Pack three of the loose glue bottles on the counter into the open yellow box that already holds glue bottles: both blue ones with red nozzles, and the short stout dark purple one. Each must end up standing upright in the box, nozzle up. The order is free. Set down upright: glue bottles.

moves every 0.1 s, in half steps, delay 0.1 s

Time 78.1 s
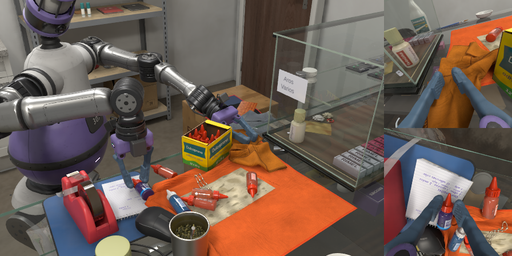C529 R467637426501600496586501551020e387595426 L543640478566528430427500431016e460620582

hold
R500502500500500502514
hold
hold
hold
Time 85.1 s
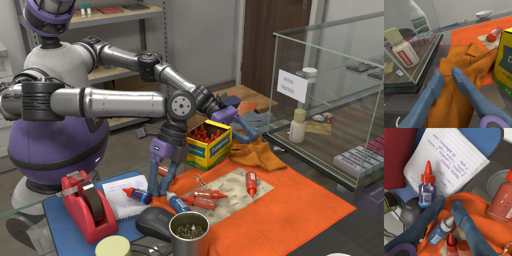C529 R479641420473591468560542568014e415592442 L543640479566528430427500431016e460620582

R491516486514502489500
hold
R497518495500500502500
R497518495
hold
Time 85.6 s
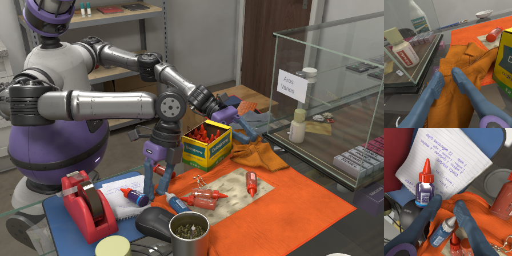C529 R478641419480595476563532571024e410592438 L543640479566528430427500431016e460620582

hold
hold
hold
hold
hold
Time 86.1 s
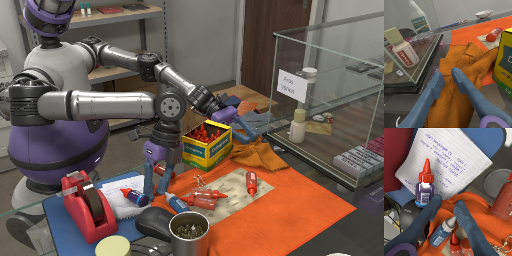C529 R478641419480595476563532571024e410592438 L543640479566528430427500431016e460620582

hold
hold
hold
hold
R496518493500500502511
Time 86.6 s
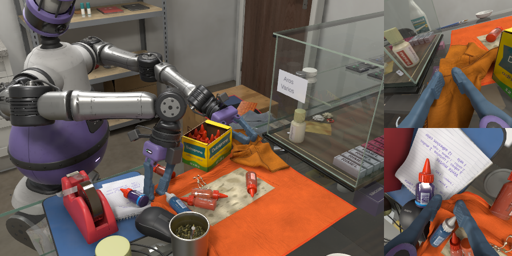C529 R478641419480595476563532571024e410592438 L543640479566528430427500431016e460620582

R494518491504500499500
R492518489507500496500
R494518491507500496500
hold
hold
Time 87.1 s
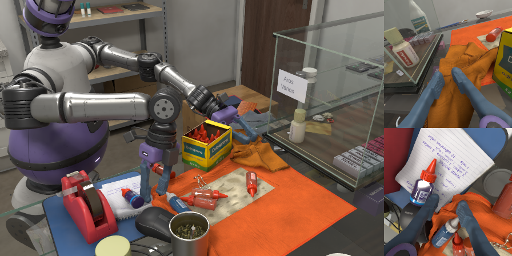C529 R477641418484597480564525572035e407593436 L543640479566528430427500431016e460620582

hold
hold
hold
hold
hold
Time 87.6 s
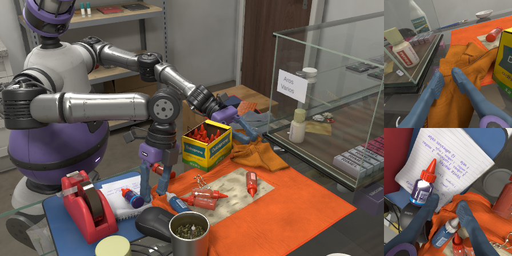C529 R477641418484597481564525572035e407593436 L543640479566528430427500431016e460620582

hold
hold
hold
R499504496 L503496504
R502488500e506486509 L499482506
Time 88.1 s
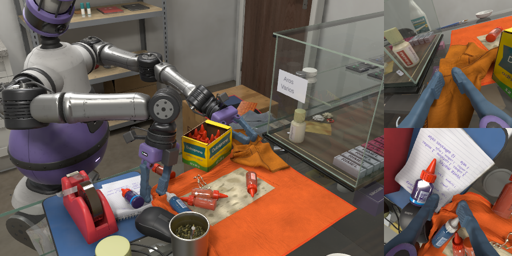C529 R477641418484597481564525572035e407593436 L543640479566529430427500431016e460620582

R503468504 L489464517
R499448506498500498500 L473452526
R485444507496504491500 L461452541
R474448503496506478500 L451456549e535460589
R459458500494506473500 L445456558
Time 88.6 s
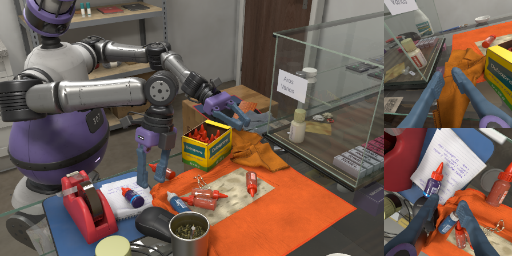C529 R476630419487597479567524571035e405588437 L537629486566529431428500431016e468614595

R451470502496506470500 L439462562
R451486500495508468500 L443468559
R456500497495508468500 L450476553
R467514497494506471500 L460482541
R479522498495506475500 L472488530
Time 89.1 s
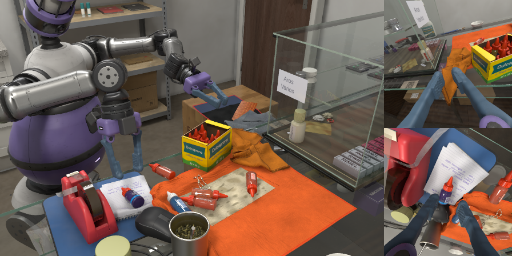C529 R463625419515595473576506565035e380591426 L521620502566529431428500431016e473607618

R492518500499504484500 L485494515
hold
hold
hold
hold
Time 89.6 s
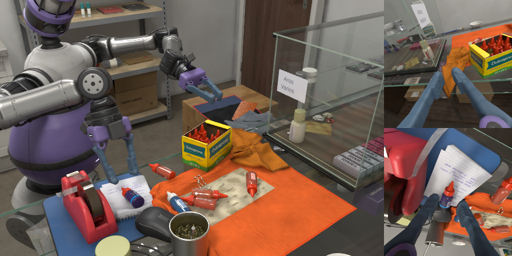C529 R462628419524593471577500563035e372597423 L519618505566529431428500431016e474606623

hold
R502522498
R505542495
R507546492e498506498
R505540495
R504530497
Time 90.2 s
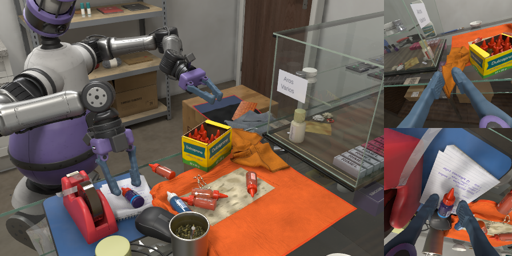C529 R463636418523593471578500563035e372599422 L519619505566529431428500431016e474606623

R504524497
R502514498
hold
hold
hold
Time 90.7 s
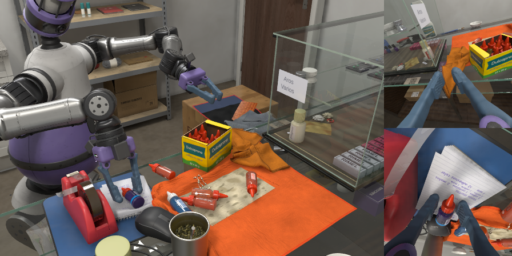C529 R463640417524593471577500563035e372600422 L519618505566529431428500431016e474606623

hold
hold
R500504500500500500490
R500504500500500500490
R500504500500500502490
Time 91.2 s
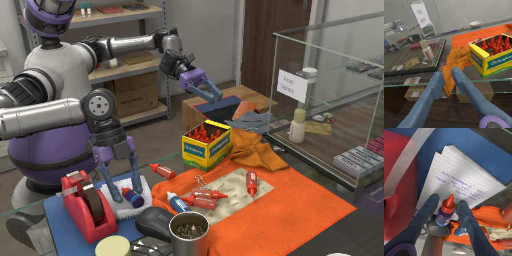C529 R463640417524593471577500563035e371600422 L519618505566529431428500431016e474606623

R500502500500500502490
R502502500500500500490
hold
hold
hold
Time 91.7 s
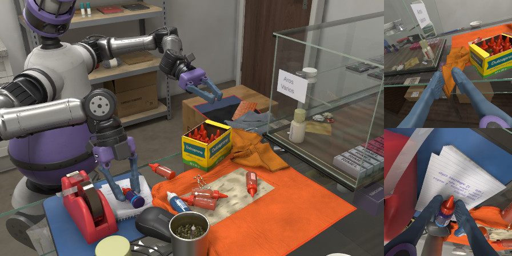C529 R463640417523593471577500563022e372600422 L519619505566529431428500431016e474606623

hold
R500502498500500500490
hold
R500502500
hold
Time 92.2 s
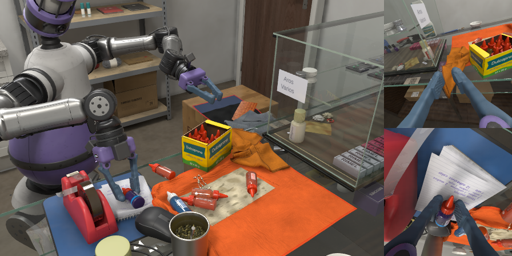C529 R463640417523593471577500563021e372600422 L519618505566529431428500431016e474606623

hold
hold
hold
hold
hold
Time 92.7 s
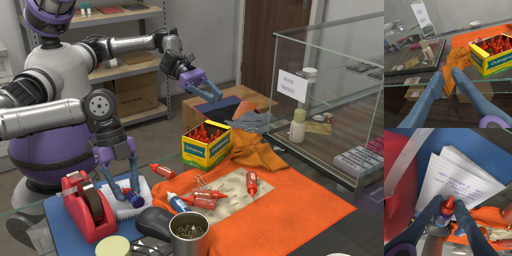C529 R463640417523593471577500563021e372600422 L519619505566529431428500431016e474606623

R500486500
R500474500
R500478500
hold
hold
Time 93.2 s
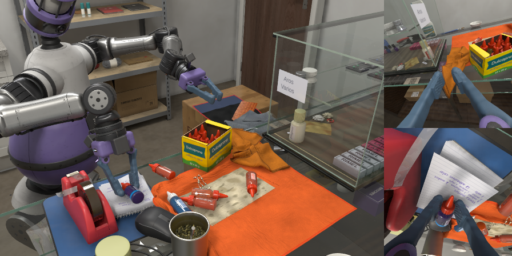C529 R463636417523593471577500563021e372599422 L519619505566529431428500431016e474606623

hold
hold
hold
hold
hold
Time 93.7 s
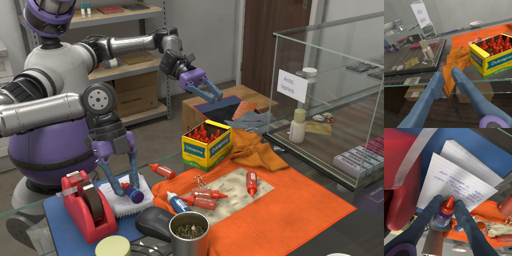C529 R463636417523593471577500563021e372599422 L519619505566529431428500431016e474606623

R500506502
R503514504
R503516505
R501514506
R501510504
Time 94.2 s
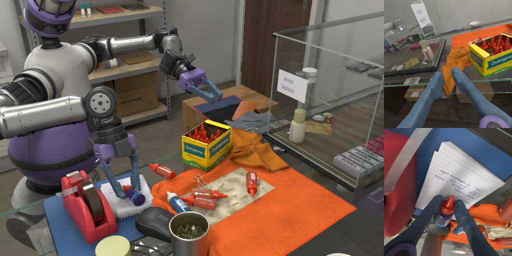C529 R464639418523593471577500563021e372600422 L519619505566529431428500431016e474606623

hold
R500500500
hold
hold
hold
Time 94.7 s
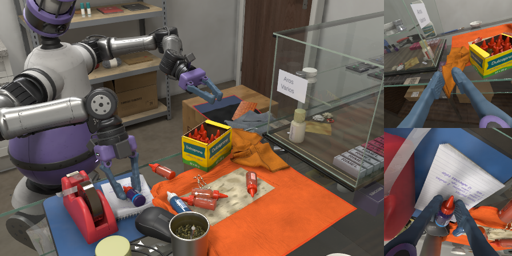C529 R464640418523593471577500563021e372600422 L519619505566529431428500431016e474606623

hold
hold
R498500500
hold
R500498500
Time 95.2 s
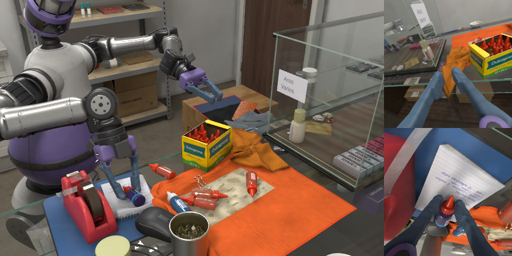C529 R463640418523593471577500563021e372600422 L519619505566529431428500431016e474606623

hold
hold
hold
hold
R500502500500500500517
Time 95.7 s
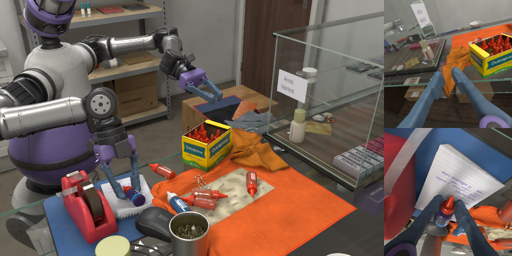C529 R463640418523593471577500563021e372600422 L519619505566529431428500431016e474606623

hold
R500500500
hold
hold
R498496500
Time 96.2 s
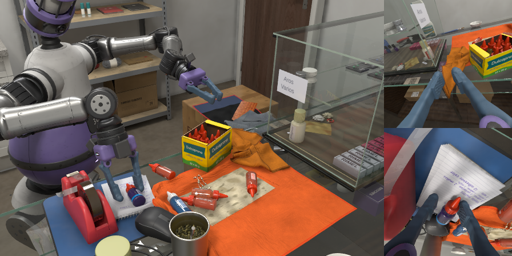C529 R463640418523593471577500563038e372600422 L519619505566529431428500431016e474606623

R498492502
R498492502500502500500
hold
R500500500
hold
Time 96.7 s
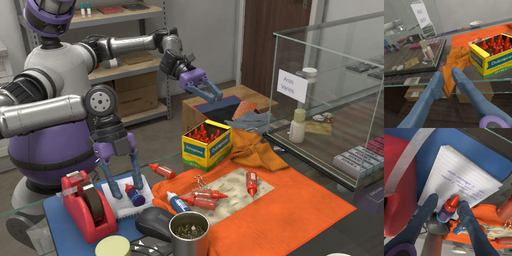C529 R463638419523593471578500563038e372600422 L519619505566529431428500431016e474606623

hold
hold
R503500505505512503500
R506498511509522506500
R506498509507516505500
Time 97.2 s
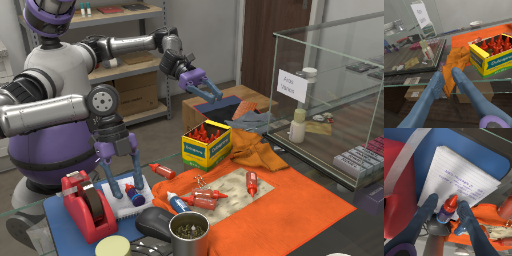C529 R464638420520594472582500558038e373599422 L519619505566529431428500431016e474606623

hold
hold
hold
R502500500500500500477
hold
R500500500
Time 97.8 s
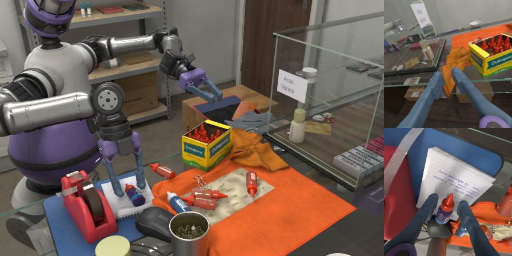C529 R464638420517595473584500554038e376597423 L519619505566529431428500431016e474606623

hold
hold
hold
hold
R500500500500500500490
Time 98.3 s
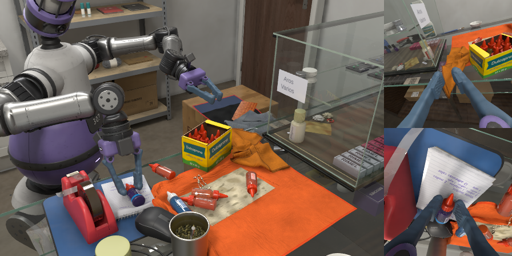C529 R464638420517595473584500554022e376597423 L519619505566529431428500431016e474606623

hold
hold
R500484500
R500472500
R500478500
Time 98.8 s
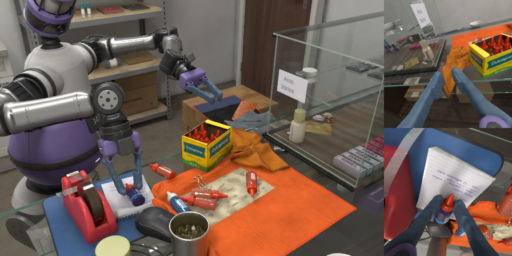C529 R464637420517595473584500554022e376597423 L519619505566529431428500431016e474606623

hold
hold
hold
hold
hold
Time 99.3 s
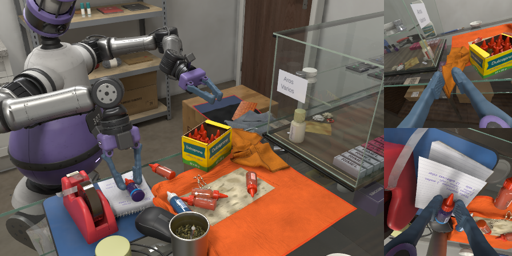C529 R464634420517595473584500554022e377596424 L519619505566529431428500431016e474606623

hold
hold
hold
hold
hold
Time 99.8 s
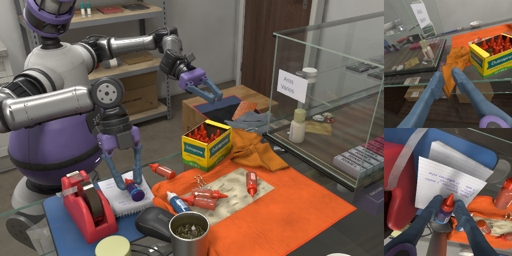C529 R464634420517595473584500554022e377596424 L519619505566529431428500431016e474606623

hold
hold
R499488504
R500478510e501484504
R501476522
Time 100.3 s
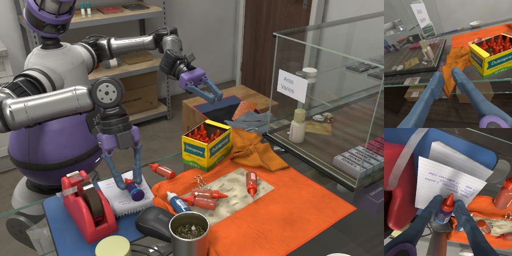C529 R464634420517595473584500554022e377596424 L519619505566529431428500431016e474606623

R501480533
R499486535
R499490533
R500494531
R501498524
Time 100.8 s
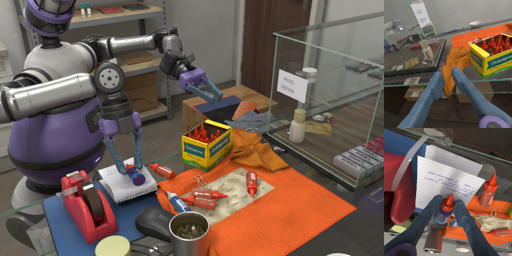C529 R464629428517595473584500554022e378592425 L519619505566529431428500431016e474606623

R499500515
hold
hold
hold
hold
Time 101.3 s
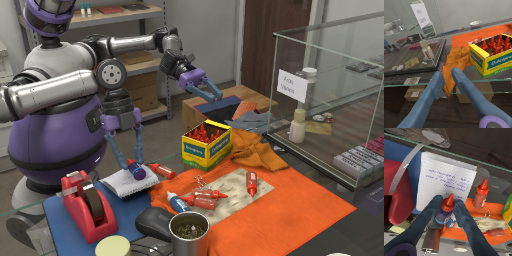C529 R464629432517595473584500554022e379592425 L519619505566529431428500431016e474605623

hold
hold
hold
R500504500 L475500487498508500490e500498498
R502510502 L448502474496516499500e500500498
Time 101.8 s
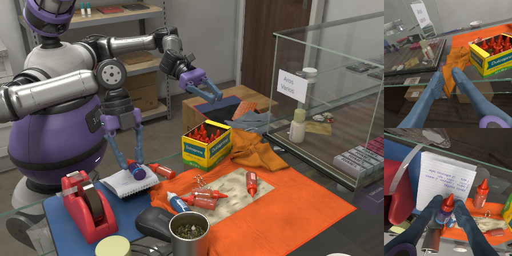C529 R464629432517595473584500554022e379592425 L518619504565529430427500432016e474605623

R500512502 L431504463495518497500
R500512500 L428506456496520499500
R500512500 L423506444496524499500
R502512502 L420508439495524497500e497510466
R502512502 L419512433495524497500
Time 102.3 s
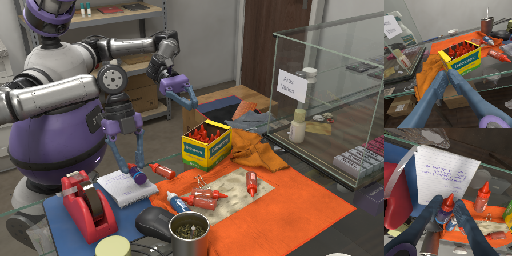C529 R464632432517595473584500554022e379593425 L498620492551525418415499447002e474608619

R500510500 L420514431496526499500
R500506500 L424516428494526499500
R500502500 L427516423493526497500e487520446
L433516422495526497500
L439518421495528497500
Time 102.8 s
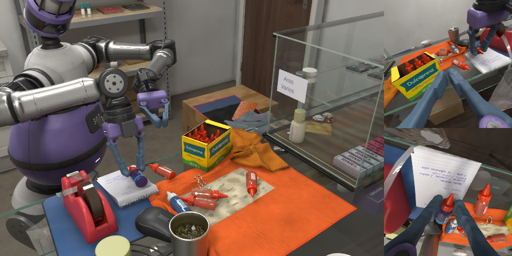C529 R464634432517595473584500554022e379594425 L477624472530520407405499469002e471613605

L448520425493528497500
L457518431494526499500e476530444
L467518437496522499500e475520448
L476516444495518497500e473504450
L486514454498512498500e475498456
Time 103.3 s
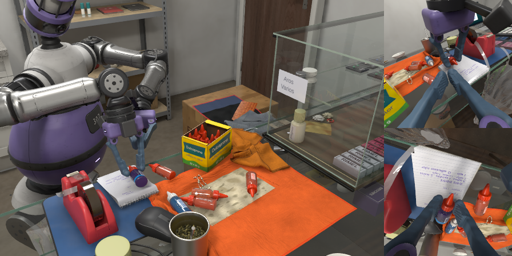C529 R464634432517595473584500554022e379594425 L464629452507515401400500493002e464619588

L495512464e478498464
L498506480e485496477
L499502494e496500493
hold
hold
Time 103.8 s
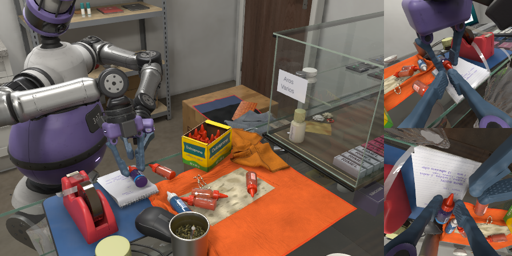C529 R464634432517595473584500554022e379593425 L463631446504514401400500496002e459618580

L494510493
L487520486
L487524486
L492524491
L495522497
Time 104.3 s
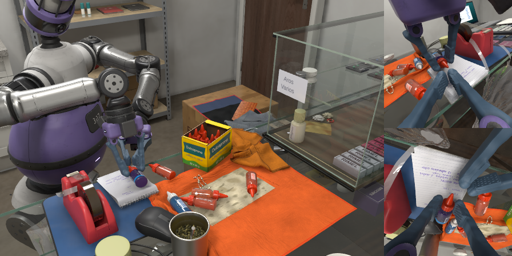C529 R464634432517595473584500554022e379593425 L461635444504514401400500496002e458622579

L498520498
L500514500
L500510500
hold
hold
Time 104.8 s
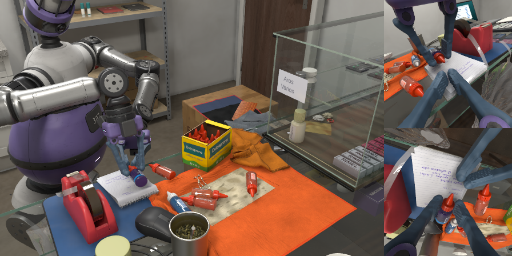C529 R464634432517595473584500554022e379593425 L460638443504513401400500496002e457626578

hold
hold
hold
hold
R506500501500516500500
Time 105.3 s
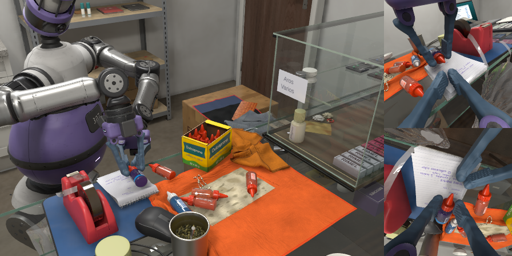C529 R464634432517595473584500554022e379593425 L460638443504513401400500496002e457626578

R513498501500532500500
R517498503498538500500
R516498501500538500500
R514500499500536500500e530480518
R514500499500536500500
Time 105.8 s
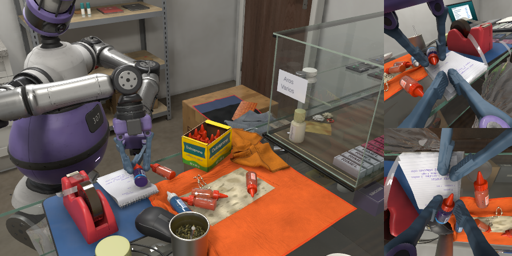C529 R468633433508595469597500526022e386590427 L460638443504513401400500496002e457626578

R515498501500538498500
R515500501500538500500
R514502499500536500500
R514502497500536500500
R512500498500538500500
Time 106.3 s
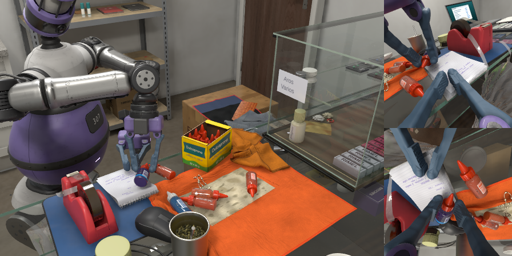C529 R472633433497595468600500490022e394586432 L460638443504513401400500496002e457627578

R514502497500538500500
R513502495500536500500
R513500493500536500500
R513500493500536500500e526494519
R511502494500536500500e524492519
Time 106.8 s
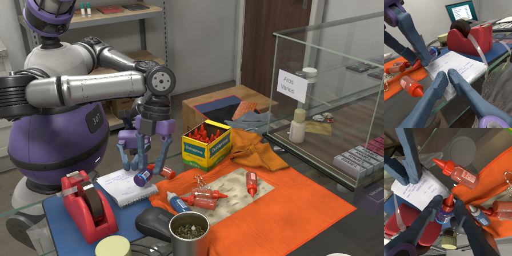C529 R475633432486595472590500455022e403586437 L460638443504513401400500496002e457627578

R512502489498536500500e526500517
R514502487500534500500e528506515
R513502485500534500500e526506517
R513502483500534498500
R510502481500528498500
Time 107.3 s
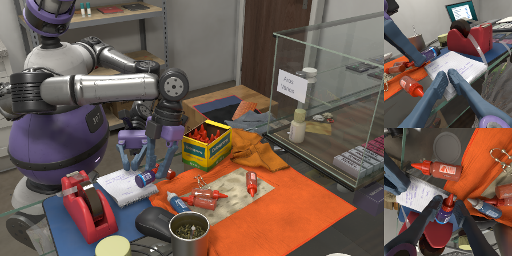C529 R478633429477595478569500428022e410586442 L460638443504513401400500496002e457627578

R509502484500520500500
R507502486
R506500489498502500500
hold
R502502498500500500500
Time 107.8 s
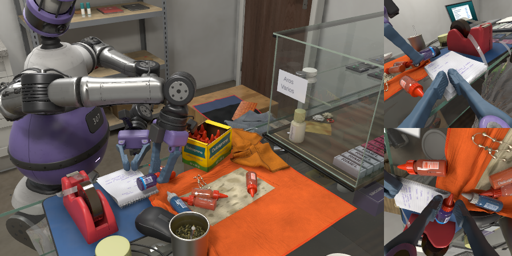C529 R480633425475595480560499420022e415587444 L460638443504513401400500496002e457627578

hold
hold
hold
hold
R502502498
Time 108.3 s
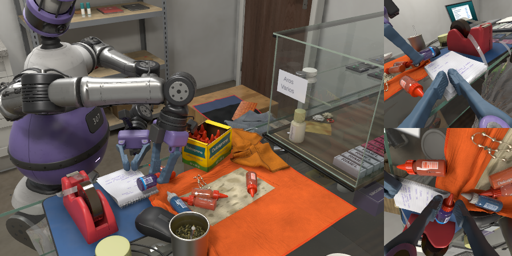C529 R480633425475595480560499420022e415588444 L460638443504513401400500496002e457627578

hold
hold
hold
hold
hold
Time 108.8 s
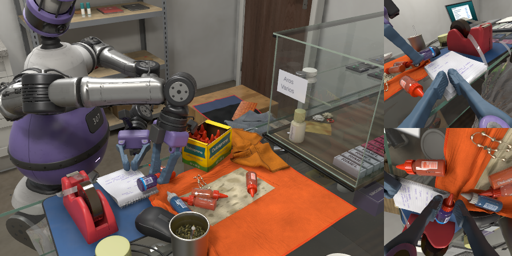C529 R480633425475595480560499420022e415588444 L460638443504513401400500496002e457627578

hold
hold
hold
R502500500
R502492500 L500502500
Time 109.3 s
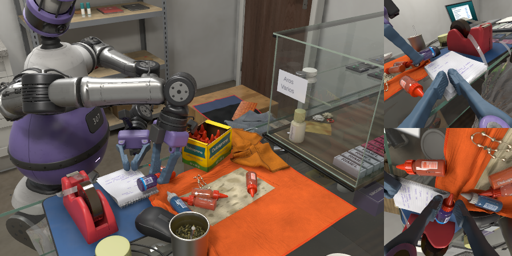C529 R480633425475595480560499420022e415588444 L460638443504513401400500496002e457627578

R500484500 L500494502
R500480500 L498488511
R500478500 L492486520
R500478500 L489494527
R500480500 L488502529
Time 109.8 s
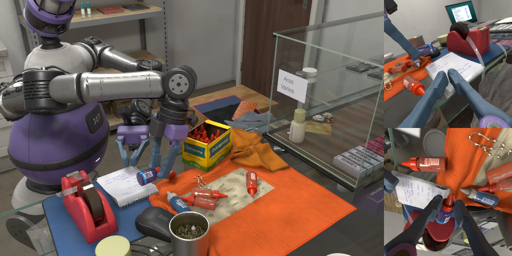C529 R480629425475595481560500420022e415586446 L459636446504514401400500496002e459626580

R500488500 L487512525
L490516519
L496516509
L500514500
L502506491
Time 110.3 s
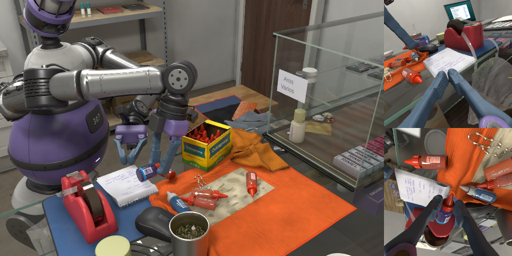C529 R480626425475595481560499420022e416585447 L457639451504514401400500496002e461634586

L505502485
L508502482
L510502481
L508500482
L508500482
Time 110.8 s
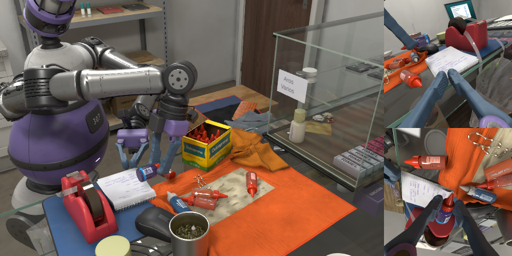C529 R480626425475595480560499420022e416585447 L459640447504514401400500496002e459632582

L508498480
L507498482
L504500489
hold
hold
